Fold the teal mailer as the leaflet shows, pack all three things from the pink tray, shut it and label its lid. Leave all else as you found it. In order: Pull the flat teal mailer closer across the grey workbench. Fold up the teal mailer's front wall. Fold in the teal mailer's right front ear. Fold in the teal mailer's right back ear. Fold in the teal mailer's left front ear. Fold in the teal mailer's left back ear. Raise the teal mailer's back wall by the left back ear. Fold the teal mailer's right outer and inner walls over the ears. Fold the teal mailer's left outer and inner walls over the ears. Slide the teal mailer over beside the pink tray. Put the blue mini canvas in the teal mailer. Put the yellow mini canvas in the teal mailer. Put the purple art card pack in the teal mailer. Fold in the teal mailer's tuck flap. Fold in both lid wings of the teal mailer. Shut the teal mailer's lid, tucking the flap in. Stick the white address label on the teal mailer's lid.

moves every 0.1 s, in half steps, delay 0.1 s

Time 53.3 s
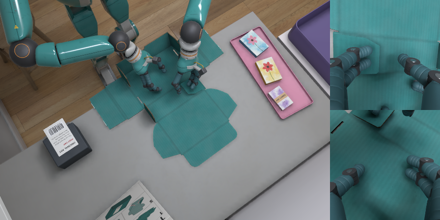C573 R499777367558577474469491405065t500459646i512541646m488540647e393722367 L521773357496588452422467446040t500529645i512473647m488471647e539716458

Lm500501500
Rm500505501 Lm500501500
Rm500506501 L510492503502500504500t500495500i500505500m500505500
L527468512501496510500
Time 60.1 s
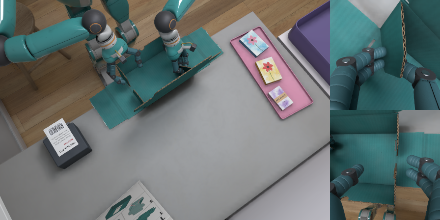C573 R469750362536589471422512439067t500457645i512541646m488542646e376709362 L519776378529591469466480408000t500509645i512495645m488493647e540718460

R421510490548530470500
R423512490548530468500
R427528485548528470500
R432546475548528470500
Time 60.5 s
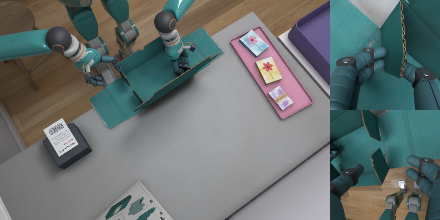C573 R451751360550586492417545468067t500457645i512541646m488542646e348709368 L519776378529591469466480408000t500509645i512495645m488493647e540718460

R433562469548530468500 Li500510497m500521488
R433570465548530468500
R433576463548530468500
R433578463548530468500
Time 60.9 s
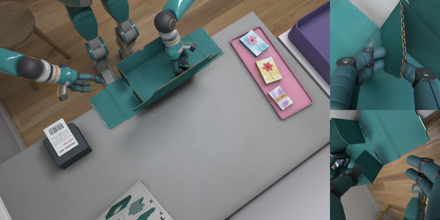C573 R437762354569572508428569507067t500457645i512541646m488542646e329713380 L519776378529591469466480408000t500509645i512495645m488493647e540718460

R433578463548530468500
R437578467546530470500
R460592477538524475500
R489602491529518482500
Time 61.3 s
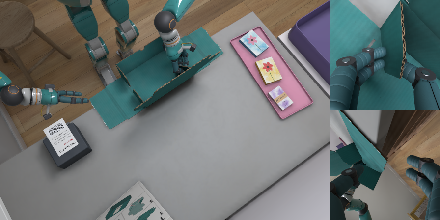C573 R422778346586550512451574547067t500457645i512541646m488542646e324729393 L519776378529591469466480408000t500509645i512495645m488493646e540718460

R533590516515510491500
R563566533
R559534532
R540512523 Lt500475485i500509498
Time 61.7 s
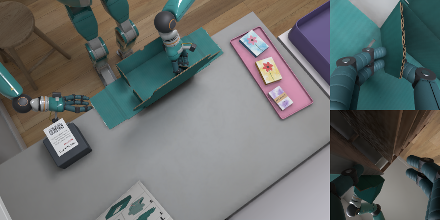C573 R427797348591540511462570560067t500457645i512541646m488542646e333745397 L519776378529591469466480408000t500509645i512495645m488493646e540718460

R519504511
R506502504
hold
hold
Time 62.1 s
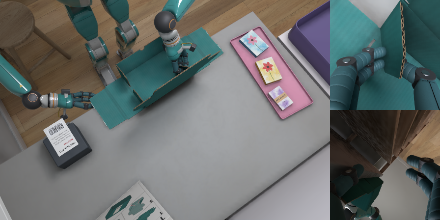C573 R432798352591541511462570560067t500457645i512541646m488542646e334746398 L519776378529591469466480408000t500509645i512495645m488493647e540718460

hold
hold
R500500502
R498500502
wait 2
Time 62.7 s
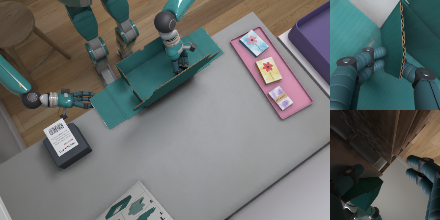C573 R432798352591541510462570560067t500457645i512541646m488542646e334746398 L519776378529591469466479408000t500509645i512495645m488493647e540718460

hold
R502470500504496500500 Lm500522487
R502438500508492499500
R504426498508492501500
R504428500508492501500
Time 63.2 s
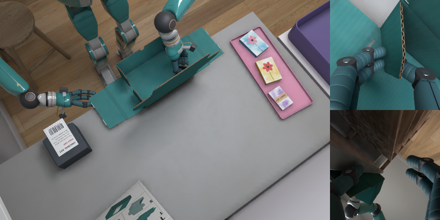C573 R432791352591540514460569561067t500458645i512541646m488542646e332742396 L519776378529591469466480408000t500509645i512495645m488493646e540718460

R506428504510486495500
R513432509511480491500
R521436514511474485500
R528442520512470479500
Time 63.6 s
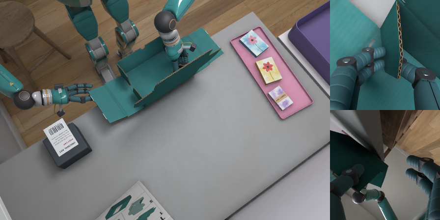C573 R434775353589537526456565561066t500458645i512541646m488542646e331736390 L519776378529591469467479408000t500509645i512494645m488494646e540718460

R534448528514476479500
R540452531515484481500
R547460535515494483500
R553466536517502485500 L502516502
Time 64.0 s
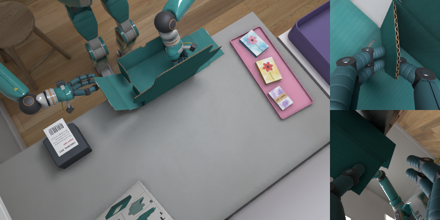C573 R440763360588520544455566560066t500458645i512541646m488542646e338738387 L519776378529591469467479408000t500508644i512493646m488494646e540718460

R553472538517504489500 L500524502
R555476538516502495500 L500534504
R559482542516498503500 L500540506
R559488540513494511500 L499544508t500477487i500517491m500519491
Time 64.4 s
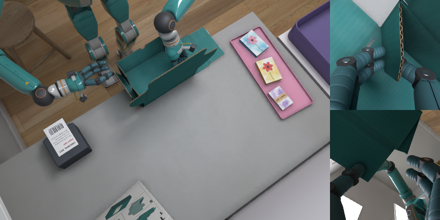C573 R452756368589507544461561569066t500458645i512541646m488542646e342743389 L519777378529591469466479408000t500508644i512494646m488494646e540719460

R550502530495494514500 L499546508
R539512517473496512500
R528516504458496503500
R522520494451494494500
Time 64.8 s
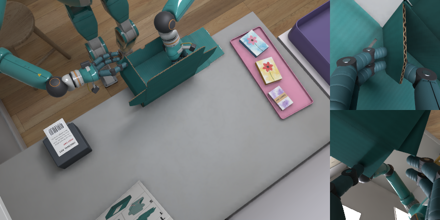C573 R463755376587516547454560565066t500457645i512540646m488542646e347741384 L519778379529590468466479408000t500510645i512496644m488496643e540720461

R519530493448496496500
R520534495448496504500i500515503
R518518497455494517500 Li500513494m500515494
R516516497460496531500
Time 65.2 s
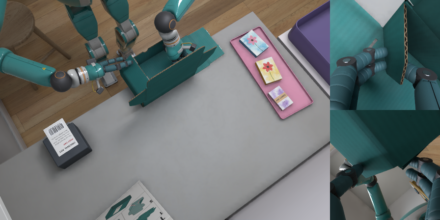C573 R466760376585531542453580537068t500456645i512542646m488542646e348739381 L519778379529590468467478408000t500511645i512497643m488497643e540720461

R514516497465498541500t500502500i500499500
R510518497467498545500
R506518494469498544500t500502501i500497500
R503516492471498546500t500502501i500497500
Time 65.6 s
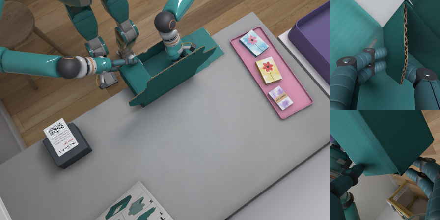C573 R468764377571562532431571515069t500457645i512545647m488542646e353724371 L519778379529590468467478408000t500511645i512497643m488497643e540720461

R501512490478496548500i500496500
R499508488484492551500t500502500i500496500
R499506484492490553500i500496500
R499504484500490554500i500496500
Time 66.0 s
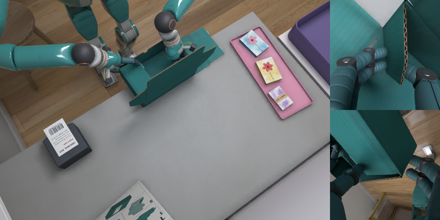C573 R467767376544587522411545503067t500458646i512543647m488542646e367714364 L519778379529590468467478408000t500511645i512497643m488497643e540720461

R498506480504488554500
R498506478506484548500
R499504482504490530500i500501499
hold
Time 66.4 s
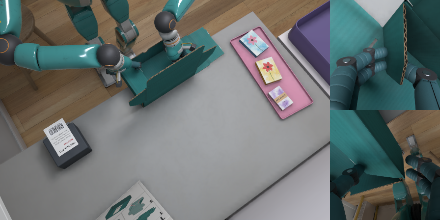C573 R466768373507596525401509494065t500458646i512539647m488542646e388709362 L519778379529590468467478408000t500511645i512497643m488497642e540720461

R500504494500500502500t500501499i500502500
hold
hold
R509498489480482502500t500505500i500496500m500496500 L496538502507502508500
